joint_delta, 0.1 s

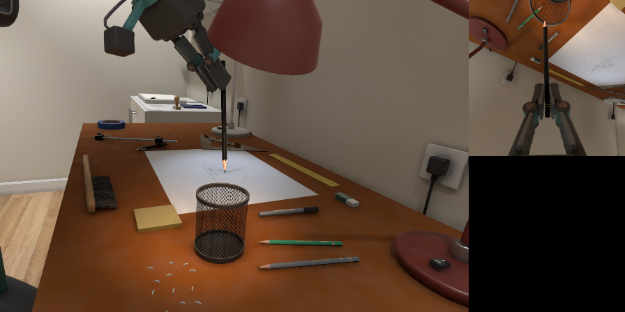R joints -6 3 65 31 83 -69, 548 171 265, 38 55 -74, -92 27 -27, 7. Torso joints 134. Camera 722 -222 273, -32 91 -28, 93 35 7

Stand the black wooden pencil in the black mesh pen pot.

R505485557510470478493
